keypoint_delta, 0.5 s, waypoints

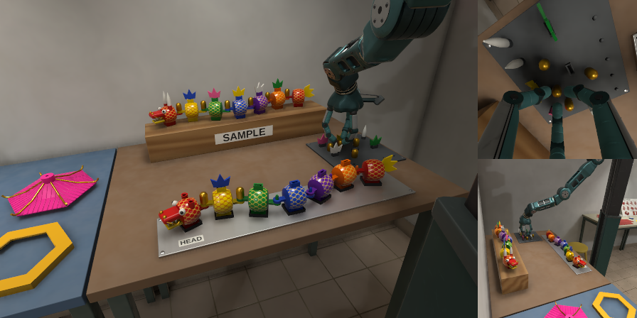R 301 364 790, 0 100 0, -67 0 -74, 25, tips 0 -21 152, 18 11 152, -18 11 153. Base. Camera 1187, -2 47 88, 100 5 0

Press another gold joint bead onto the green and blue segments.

R501512500500500504494499497i499500501m500500500 B500500500
